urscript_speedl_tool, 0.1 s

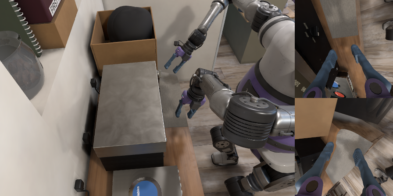R 86 781 915, -63 75 -22, 72 67 18, 53. L 113 733 553, -29 96 -1, 95 29 6, 39. Camera 850, -5 75 66, 100 6 0

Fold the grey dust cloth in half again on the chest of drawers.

speedl(in_tool([0.079, 0.033, -0.039, 0.54, -0.32, -0.32]), a=5) # right
rq_move(99) # right
speedl(in_tool([-0.113, 0.000, -0.117, -0.15, -0.02, 0.01]), a=5) # left
rq_move(148) # left
